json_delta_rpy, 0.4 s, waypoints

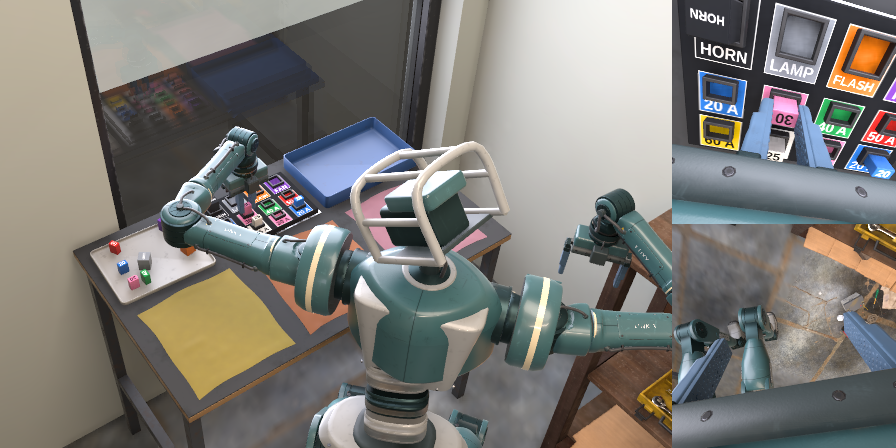R 327 -321 153, 0 1 -100, -1 -100 -1, 110. L 378 524 53, 0 0 -100, 81 -59 0, 22. Base. Camera -1021 -112 1493, 69 19 -70, 30 -95 3

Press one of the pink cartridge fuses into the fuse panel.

{"right": {"position": {"x": 0.3, "y": 0.3, "z": 0.0}, "rotation": {"roll": -0.3, "pitch": 0.1, "yaw": 0.4}}, "left": {"position": {"x": 0.0, "y": 0.0, "z": -11.5}, "rotation": {"roll": 0.0, "pitch": 0.1, "yaw": 0.0}, "grip": 0.00}, "base": {"forward": 0.1, "left": -0.1, "turn_left": 0.0}}
